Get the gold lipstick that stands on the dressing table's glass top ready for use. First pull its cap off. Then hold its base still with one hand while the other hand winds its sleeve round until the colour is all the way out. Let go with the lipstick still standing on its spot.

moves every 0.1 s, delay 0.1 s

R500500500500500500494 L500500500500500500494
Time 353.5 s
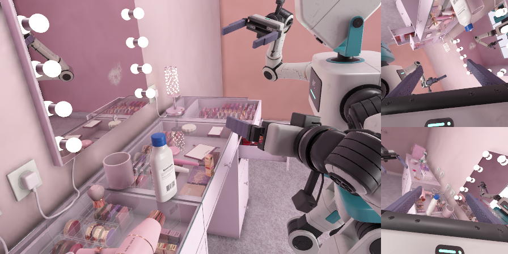C524 R537529494425515436435470570128e593580582 L531564387475520595406472481128e598606329

R498503500 L496506502500500501500
R495507500500500499488 L491514504500501502488
R492511500 L485523510501503504500
R490514501500499498482 L479530517501504505492
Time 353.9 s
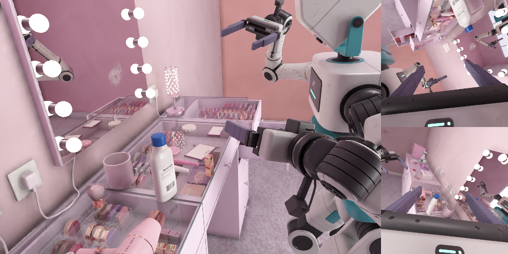C524 R535533494425516436434471569110e594582581 L526572390477518596407468484110e598608330

R488518501 L478533525500506507500
R485521501499499498494 L480532532499508509494
R484523500499499497500 L483528538498509510500
R484524500500499497494 L485524542497510511494e477491498
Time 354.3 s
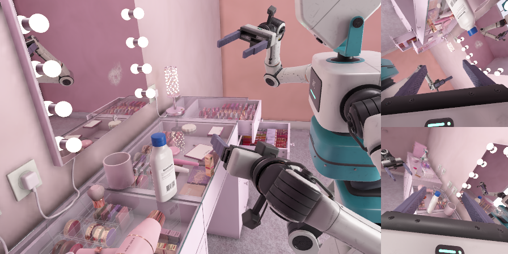C524 R528542494427518434432474568098e595589581 L518585405487518598411455496098e592610331

R485525500500499498500 L489520544496511512500
R485526500499499497494 L493516544495512513494
R485525500 L496513543494512513500
R486526500500500497494 L498511541494511513494
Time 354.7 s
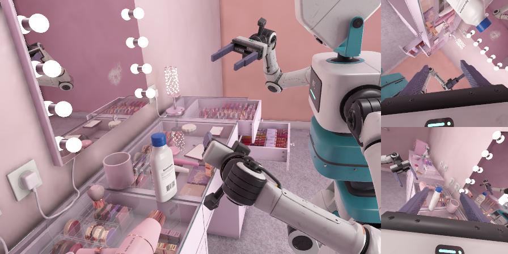C524 R522552494428520433430477568092e597596579 L514591421500523597420442514092e579604331

R487527499500499497500 L500508539495511514500
R488527499500499497494 L502506537495511514494
R488527498499499497500 L503506534494511514500
R489527498499499497494 L504505532494510514494
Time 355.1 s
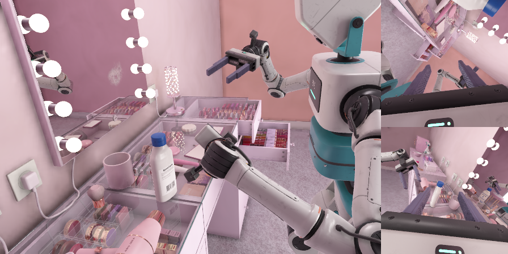C524 R517564493430523432428480567080e599602577 L515595438511533594437429533080e564604337

R490527498 L504505530493510513500
R491528497500499498494 L505505528493510513494
R493528496500499497500 L504504525493510514500
R494528496500499497494 L504504522493510514494
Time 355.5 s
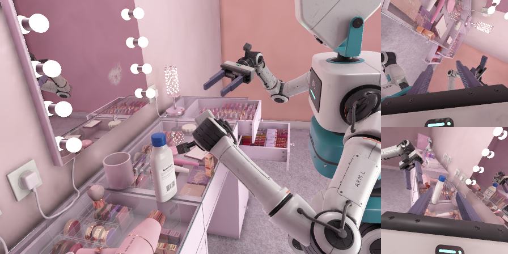C524 R513576491432525431427483566068e602608575 L516597450518546587459423549068e552604347

R495529496500499497500 L502504519493510514500
R496529495500500497494 L499505517493509514494
R498529494499500497500 L497505514493509514500
R500529494499499497500 L497505512492509514500
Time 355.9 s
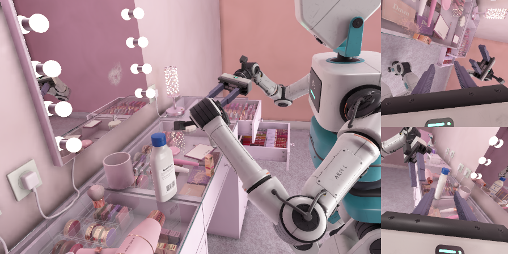C524 R511589489434528430425487565056e605613573 L516599458519560578483424562056e542601357

R501529493 L497507511492509514500
R503529493500499498500 L497508510492509514500
R504528492500499497500 L496508508492508513500
R503529492500499497500 L496508507491508513500
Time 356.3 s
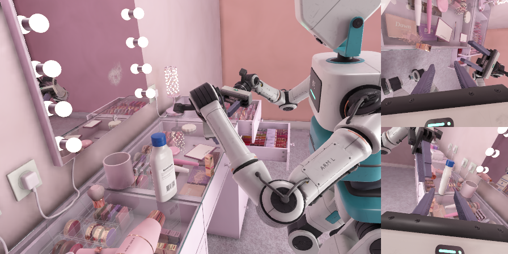C524 R512601486436530429424490564056e610618571 L514602462516573567507432573056e536597365

R503529492499499497500 L496510507491508514500
R503529493500499497500 L496510506491508514500
R503528493500499497500 L497511505491508514500
R502529492500499497500 L496511504491507514500
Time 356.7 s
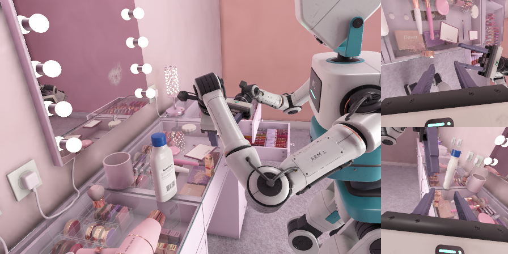C524 R514614483439532428423493563056e613621569 L513607465507584554529447579056e531593371

R501529492499499497500 L496512503490507514500
R499528492499499497500 L496512503490507514500
R499528492500499497500 L496513502490507514500
R498526493500499498500 L496513501490506514500
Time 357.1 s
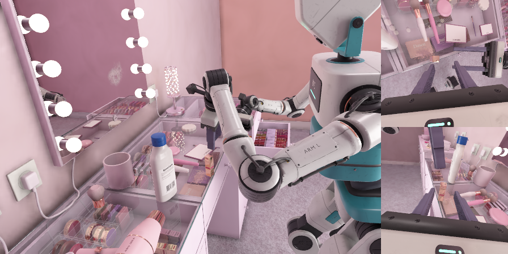C524 R514626479441534427421497562056e615625566 L511613466494592540547468582056e529589376

R497523493500499498500 L496513500490506514500
R497519495 L495514500489506513500
R497514496500500499500 L496513500490505512500e496488508
R498511497500500498500 L497511499491504511500e496486505
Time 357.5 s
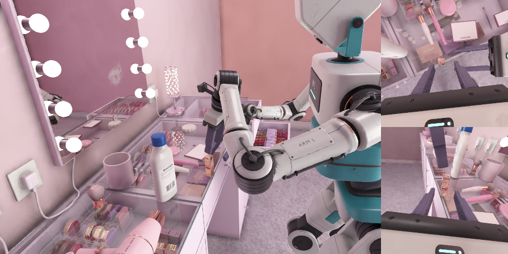C524 R513635476443535426421499561056e615627563 L509618466478594526558491581056e527586380

R499507498 L498507499494503508500
L499504500
hold
L500500499
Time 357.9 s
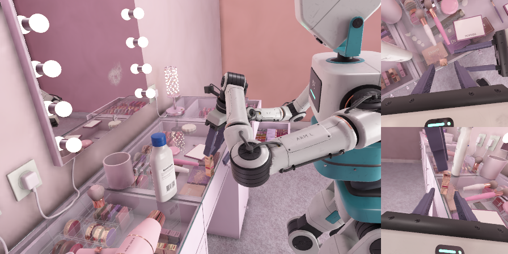C524 R512637476443536426421500561056e614628562 L508620466472594521561500579056e526584381

R500500500500500500493 L500500500500500499494
R498502498 L499503500
R495505494500500500487 L497508501500500500488
R492508490 L495514502
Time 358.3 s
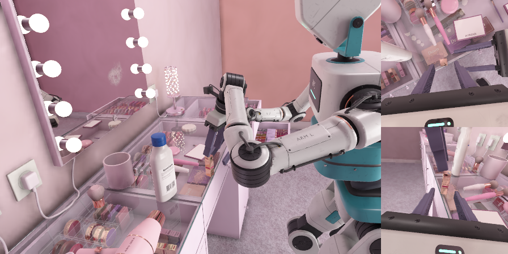C524 R511638475443536426421500561046e614629561 L508622466473594521561500579056e526585381

R490510487500501500490 L494518503500501500482
R489511487 L494519504
R491509489500500500497 L495518504500500500479
R493507492 L497514504
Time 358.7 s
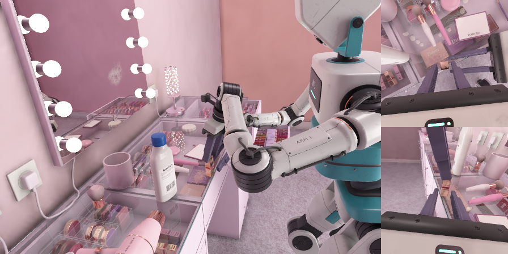C524 R507642469443536426421500561033e610631556 L505630467473594521561500579035e527588381

R495505494 L498509502
R497502496 L498505501
L499502500
hold
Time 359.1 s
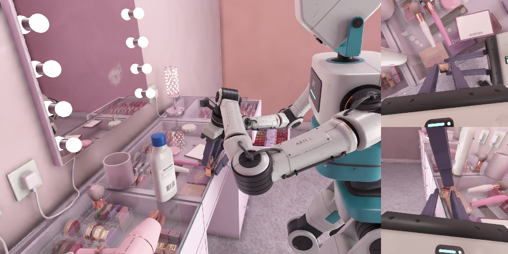C524 R506643467443536426421500561033e608632554 L505633468473594521561500579035e527589381

hold
R500500500500500500467 L500500500500500500465
hold
hold
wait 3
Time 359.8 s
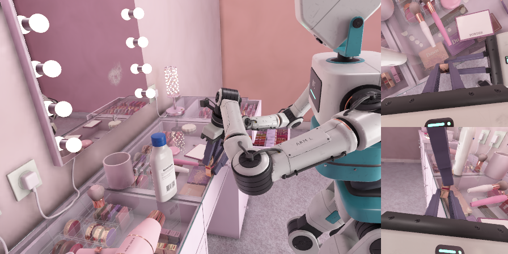C524 R506643467443536426421500561023e608632554 L505633468473594521561500579023e527589381

hold
R500502500 L500498500
R500503500 L500495500
R500504501 L500491500
R500506501 L500487500
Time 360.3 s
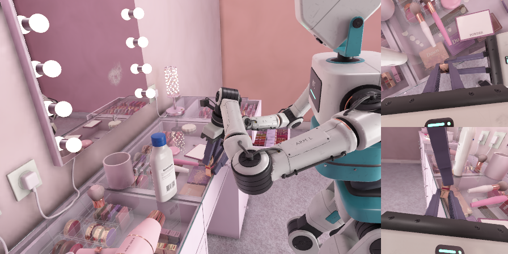C524 R506642467443535426421500561022e608632554 L504632468473594520561501579023e527589382

L500484501
R500505501 L501483500
R500503501 L500486499
R500502501 L500486500
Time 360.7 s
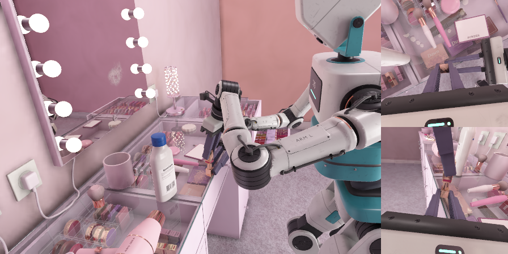C524 R506643467443535426421500561022e609632554 L505625468473594521561500579023e526585382

R500501501 L500486500
R500500501 L500489500
L500493500
hold
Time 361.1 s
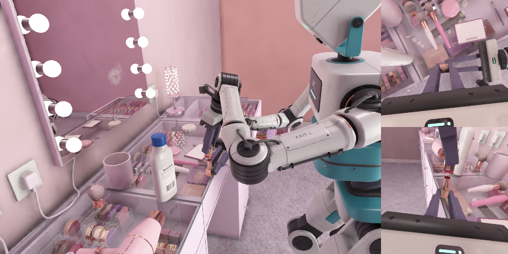C524 R506643467443536426421500561022e608632554 L505620468473594521561500579023e525583383

hold
L499501499500500500505
L494500493500501500500
L488500486500502500500
L483500479500504500500
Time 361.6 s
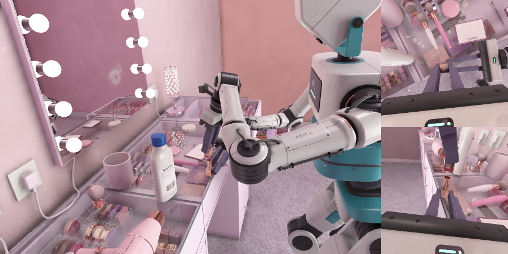C524 R506643468443536426421500561022e608632555 L502620465474594521562500578023e526583380

L479502474500506500500
L478510472500507500500
L480519475500507500500
L487528484500507501500
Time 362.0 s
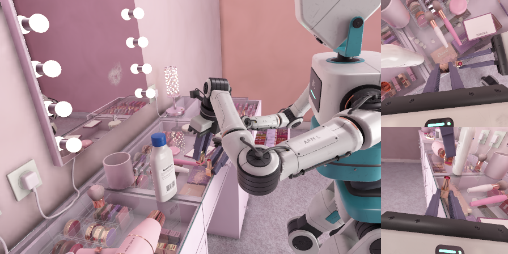C524 R506643468443536426421500561022e608632555 L495623454476594524569500572023e530584368

L494533493500506501500
L498531498
L500525499500501500500
L500518500
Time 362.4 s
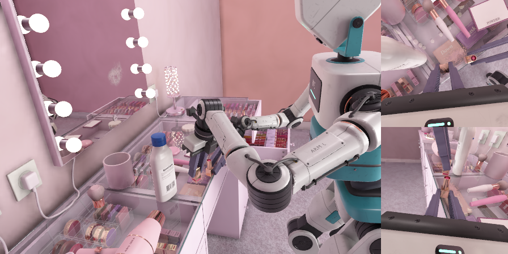C524 R506643468443536426421500561022e608632555 L492637451477594526574500567023e533590365

L500511500
L500505500
L500501500500500500513
hold
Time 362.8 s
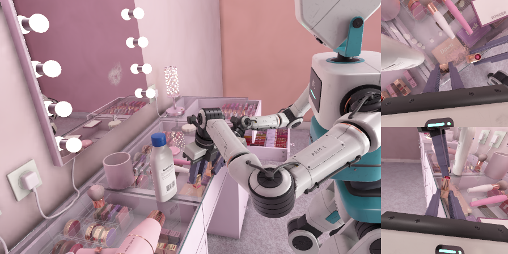C524 R506643468443536426421500561022e608632555 L492640451477594526574500567023e533591365

hold
hold
hold
hold
L500498500
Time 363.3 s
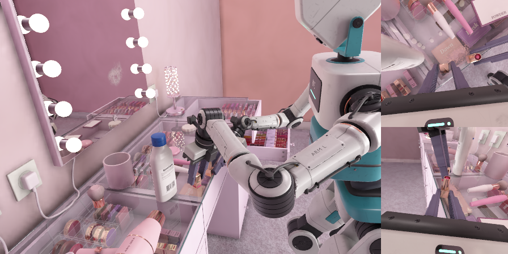C524 R506643468443536426421500561022e608632555 L492640451477594526574500567036e533591365

L500490500
L500480500499501500500
L502473501496502497500e492489513
L506472504493503494500
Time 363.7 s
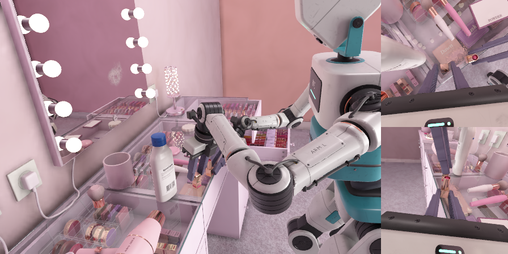C524 R506643468443536426421500561022e608632555 L492633451479595524575500566036e531588367

L514481514490504492500
L521491524488505491500e484480546
L524497528487505491500e487475546
L522499526488505492500e491474545
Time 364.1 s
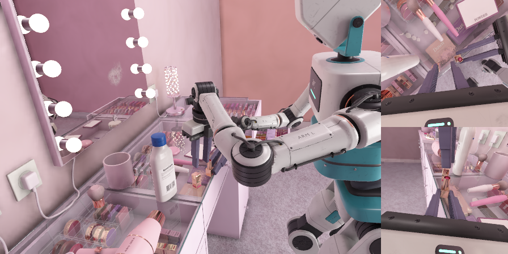C524 R506643467443536426421500561022e608632554 L500627460493599509579500561036e525579384

L517503520492504494500e496486534
L512506515495502496500e499495523
L506505507
hold
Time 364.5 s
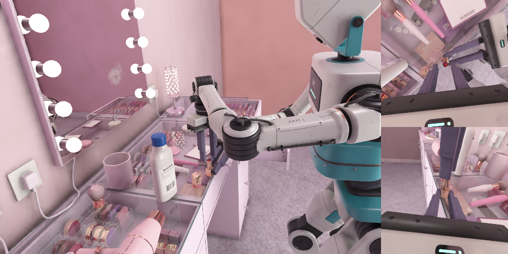C524 R506643468443536426421500561022e608632554 L505629467500600500582500558036e523575395

L500500500
hold
L500501500500500500496
L499506500
L499511500500501500496
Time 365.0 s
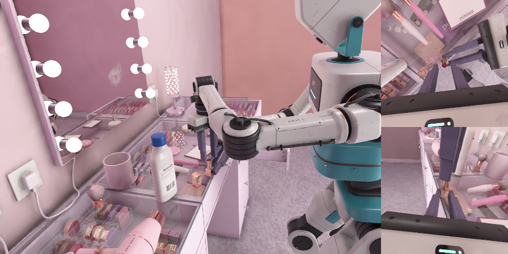C524 R506643468443536426421500561022e608632555 L505629467500600500582500558036e523575395

L500514500
L500514500500501500500
L500511501500501500496
L500507500
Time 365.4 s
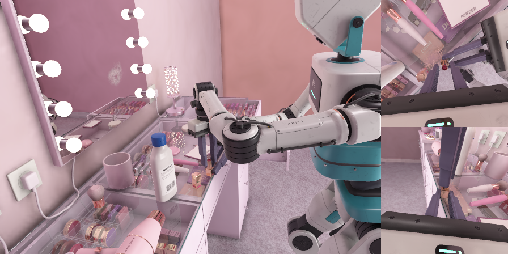C524 R506643468443536426421500561022e608632555 L505635467500600500582500557028e524578395

L500503500500500500497
L500501500
L500500501500500500496
hold
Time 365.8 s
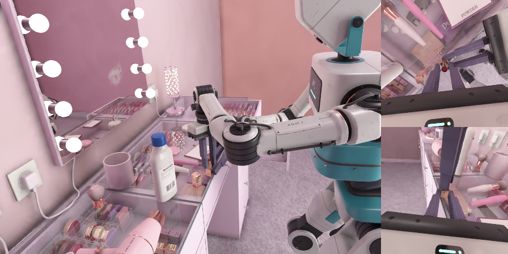C524 R506643468443536426421500561022e608632555 L505636467500600500583500556021e524578395

L500500500500500500496
hold
L500500500500500500496
hold
L500500500500498500496
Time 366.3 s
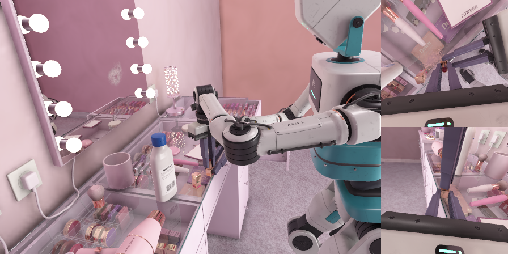C524 R506643468443536426421500561022e608632554 L505636467500600500583500556016e524578395

L500500500500487500505
L500500500500472500500
L500500500500459500500
L500500500501450500500
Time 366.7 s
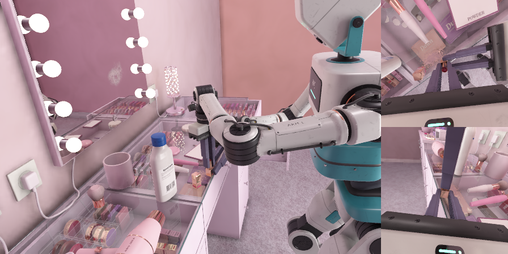C524 R506643468443536426421500561022e608632555 L505636467500600500563500578016e524579395

L500500500501446500500
L500500500500445500500
L500500500500445500500
L500500500500446500500e501508502
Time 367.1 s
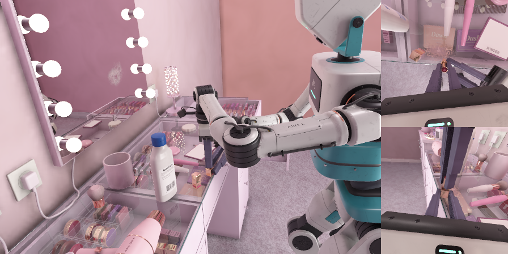C524 R506643468443536426421500561022e608632555 L505636467500600500488500599016e524580395

L500500500500446500500
L500500501500445500500e500499500
L500500501500445500500
L500500501500445500500e500498499
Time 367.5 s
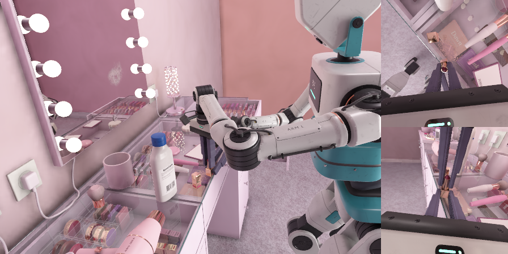C524 R506643468443536426421500561022e608632555 L505636467500600500419500559016e524581396

L500500500500445501500
L500500500500445501500
L500500500500445500500
L500500501501446500500e500500498
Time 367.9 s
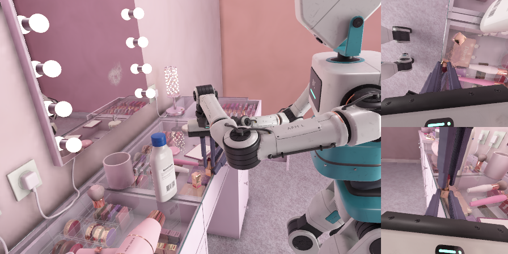C524 R506643468443536426421500561022e609632555 L505636467500600500402500481016e524582396

L499500501501446501500e499495498
L499500501500445501500
L499500501500445500500
L500500500500445500500
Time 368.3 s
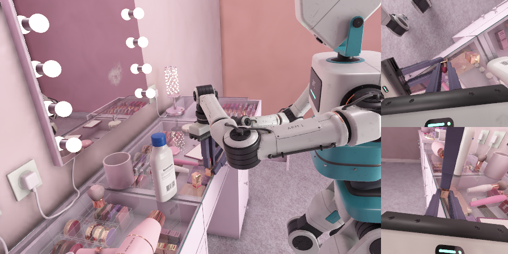C524 R506643468443536426421500561022e608632555 L505636467500600500455500411016e524582396

L499500500500445501500
L499500500500445501500e499494498
L499500500500445500500
L499500500500445500500
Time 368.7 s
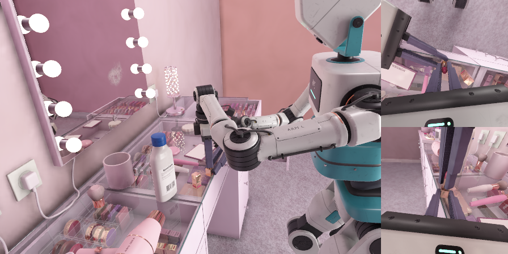C524 R506643468443536426421500561022e608632554 L505636467500600500535500406016e524581396

L499500500500445500500
L500500500500447501500
L500500500500457501500
L499500500500469500500
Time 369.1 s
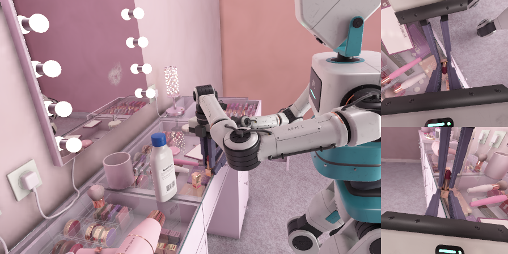C524 R506643467443536426421500561022e608632554 L506636467500600500586500450016e524583396

L499500500500483500500
hold
hold
R500500500500500500519 L500500500500499500513
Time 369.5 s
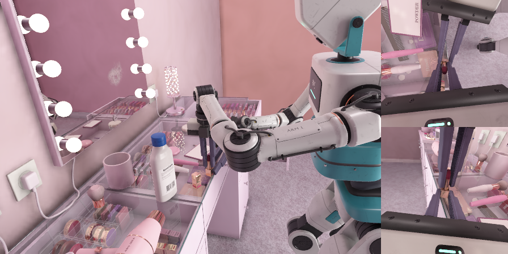C524 R506643468443536426421500561022e608632555 L505636467500600500595500469016e524584396

hold
hold
R500500500
hold
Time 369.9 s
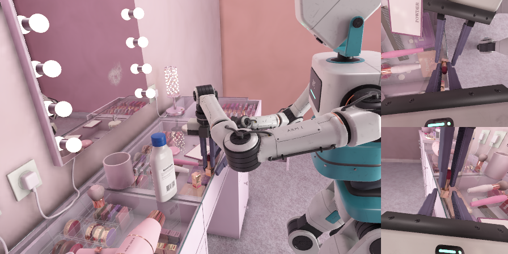C524 R506643467443536426421500561041e608632555 L505636467500600500595500470029e524583396

hold
R501500501 L500499500
R504497504 L500490500
R507492509500500500506 L500480500500500500509e497481500
R511485514 L501469499e496469498
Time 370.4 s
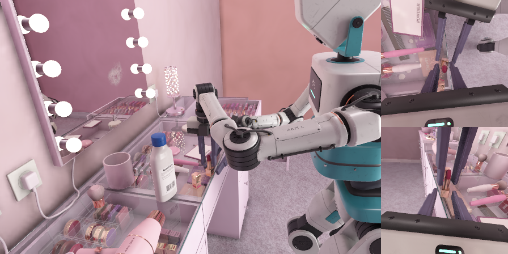C524 R507642469443536426421500561041e610631556 L505632467500600500595500470038e524580396

R514480516500500500512 L503462497500500500511e497463495
R513475515e507493510 L508461494e499461491
R511474513500500500506e507492512 L512464491500500500511e501462488
R508478510 L512471490e503467487
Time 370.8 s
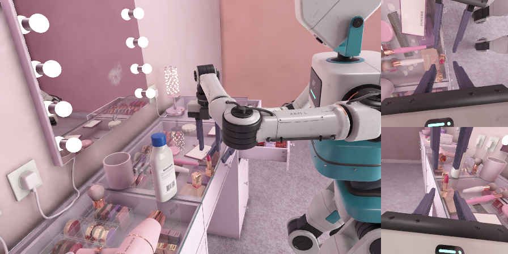C524 R513632476443536426421500561059e614628562 L508616465500600500595500470060e523564393

R506483507 L510479492e503476491
R503491504 L506489495e502487495
hold
hold
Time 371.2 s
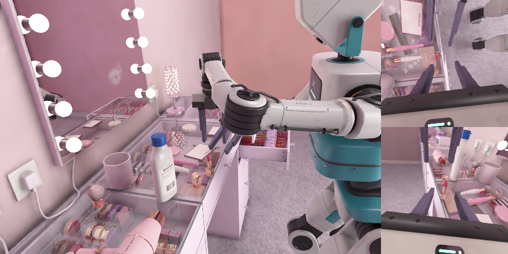C524 R514627478443536426421500561059e614626565 L511610463500600500595500470060e524557390

R500500500
hold
hold
hold
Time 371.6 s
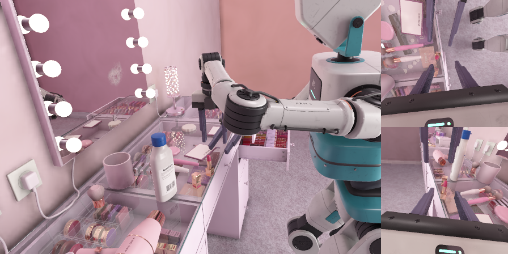C524 R514627478443536426421500561059e614626565 L511610463500600500595500470060e524557390

hold
hold
hold
hold
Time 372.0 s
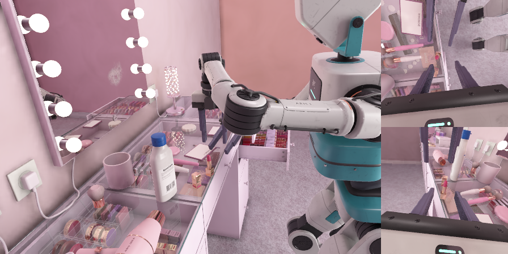C524 R514627478443536426421500561059e614626565 L511610463500600500595500470060e524557390

done
